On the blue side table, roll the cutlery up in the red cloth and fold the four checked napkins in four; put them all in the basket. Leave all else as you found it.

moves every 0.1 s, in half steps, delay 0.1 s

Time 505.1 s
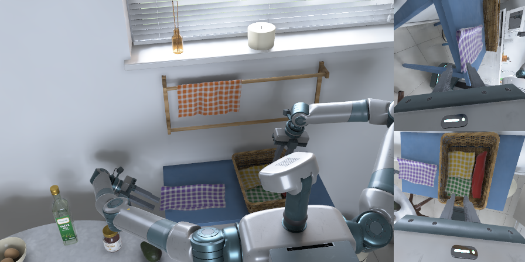C535 R578785590478597513597521510026e674708554 L450838591585552489551414493045e426781522

L531512494
L525508493500500500492
L519500495
L514494496500498500490
L512488497
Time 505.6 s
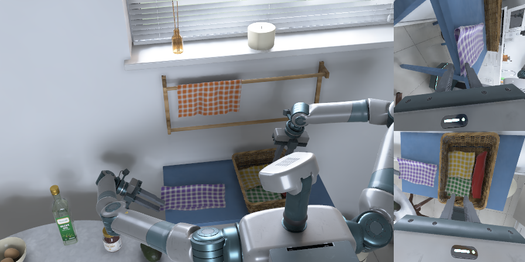C535 R578785590478597513597521510026e674708554 L455840590585551488551414493027e424782519

L512488497500500500490
L512486497
L512486497500500500492
L512484497
L512486497500500500495
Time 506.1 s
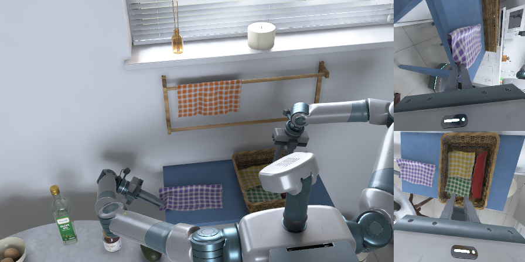C535 R578785590478597513597521510026e674708554 L456838590585551489551414493008e423782518

L510486497
L510488497
L510490497
hold
hold
